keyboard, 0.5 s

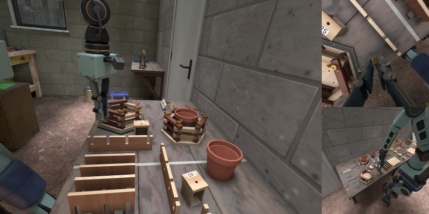R -168 225 457, 0 100 0, -32 0 -95, 11. Base. Camera 334, 3 38 92, 100 -8 0

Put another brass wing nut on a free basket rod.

> a5 r27 w20 q47 x4
